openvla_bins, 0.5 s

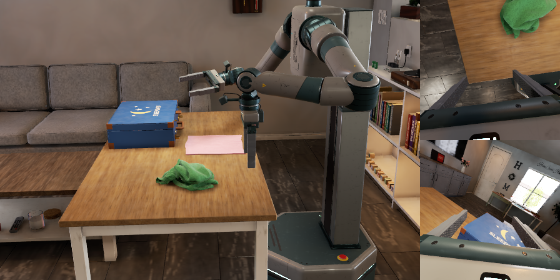R -107 -248 2137, -93 22 -29, -37 -57 74, 128. L 132 55 1548, 3 95 32, -2 -32 95, 128. Base. Camera 701, -2 -95 -32

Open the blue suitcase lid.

149 160 197 99 195 91 255 128 128 128 128 128 128 255 128 128 128
